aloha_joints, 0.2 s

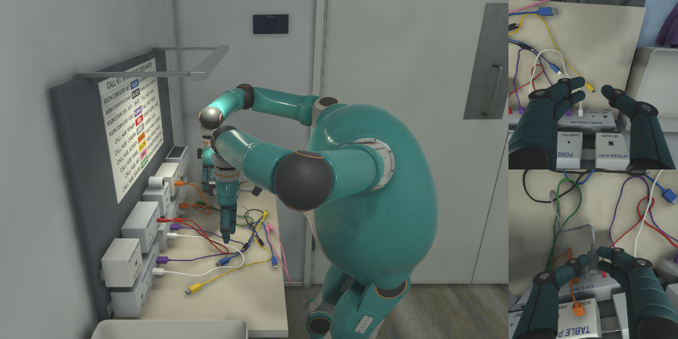R joints 100 54 -74 110 94 -86 -2, 438 -93 148, 4 3 -100, 17 98 3, 10, tips 0 -14 144, 12 14 146, -12 13 146. L joints 101 86 -75 131 102 -84 -23, 363 238 182, 4 0 -100, 1 100 0, 23, tips 0 20 145, 12 -20 146, -12 -19 147. Torso joints 460. Base. Camera 284 1058 682, 1 -93 -38, -100 -1 -1
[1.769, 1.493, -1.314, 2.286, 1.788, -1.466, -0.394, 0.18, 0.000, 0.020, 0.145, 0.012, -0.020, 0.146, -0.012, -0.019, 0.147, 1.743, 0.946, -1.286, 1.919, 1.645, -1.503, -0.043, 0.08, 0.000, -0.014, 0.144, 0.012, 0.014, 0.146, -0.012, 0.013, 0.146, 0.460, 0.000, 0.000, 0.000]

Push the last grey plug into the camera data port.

[1.769, 1.494, -1.313, 2.286, 1.788, -1.465, -0.395, 0.18, 0.000, 0.021, 0.145, 0.012, -0.020, 0.146, -0.012, -0.019, 0.147, 1.764, 0.811, -1.282, 1.702, 1.634, -1.513, -0.292, 0.00, 0.000, 0.018, 0.125, 0.012, -0.012, 0.133, -0.012, -0.012, 0.132, 0.461, 0.000, 0.000, 0.000]
